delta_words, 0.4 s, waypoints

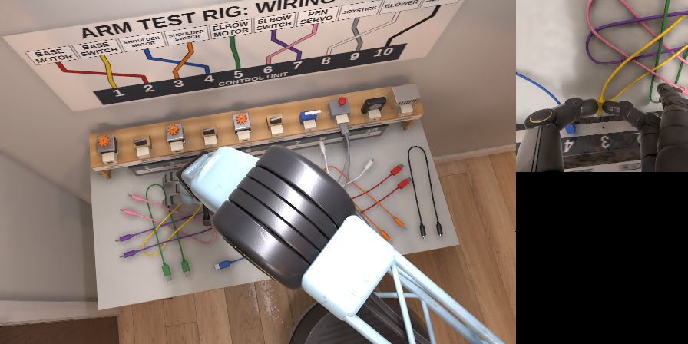R -144 1116 300, -11 98 17, -99 -10 -10, 5, tips 0 -18 158, 30 101 174, 0 10 160, -30 98 175. Base. Camera 1157, 0 96 30, 100 0 0

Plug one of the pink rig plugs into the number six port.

R right 20 up 57 near 3 tipnear 1 cw 2 close 5t500506496i500496502m500488493r500500500 B500500500
